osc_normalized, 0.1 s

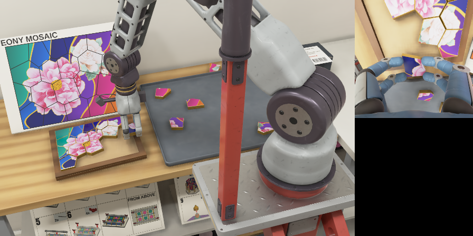R 617 325 46, 0 0 -100, 100 -7 0, 33, tips 19 -27 130, 18 22 131, -18 26 131, -18 -23 131. Base. Camera -400 414 903, 76 -17 -63, -25 -97 -4

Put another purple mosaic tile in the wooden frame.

[-0.047, 0.111, -0.003, -0.006, -0.003, 0.013, 0.72, 0.000, 0.000, 0.000, 0.000, 0.000, 0.000, 0.000, 0.000, 0.000, 0.000, 0.000, 0.000, 0.000, 0.000, 0.000]
